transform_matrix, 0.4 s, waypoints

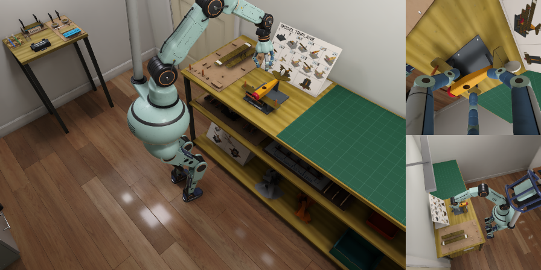R 541 -95 974, -1 -23 -97, 56 -81 19, 58, tips 0 -37 147, 32 19 147, -32 18 147. Base. Camera -410 -1110 2016, 30 57 -77, 86 -51 -4
matrix: 0.828 0.561 -0.007 0.541 0.544 -0.806 -0.234 -0.095 -0.137 0.189 -0.972 0.974; gripper: 0.058; thumb: 0.000 -0.037 0.147; index: 0.032 0.019 0.147; middle: -0.032 0.018 0.147
base: 0.000 0.000 0.000

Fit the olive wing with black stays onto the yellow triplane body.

matrix: 0.497 0.864 0.077 0.555 0.857 -0.475 -0.198 -0.048 -0.135 0.165 -0.977 0.971; middle: -0.032 0.019 0.147
